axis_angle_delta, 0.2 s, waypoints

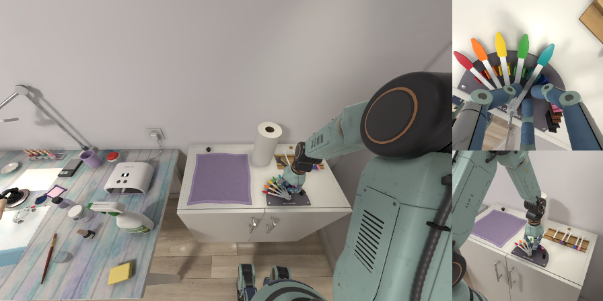R 403 -52 41, 0 0 -100, 17 -98 0, 15, tips 0 -18 147, 11 8 146, -13 8 146. Base. Camera 51 215 697, 65 4 -76, 6 -100 0

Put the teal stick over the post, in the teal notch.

position: 0.1 0.0 1.1; gripper: 1.8; thumb: 0.0 0.0 0.0; index: 0.6 0.2 0.1; middle: 0.0 0.0 0.0
base: 0.0 0.0 0.0
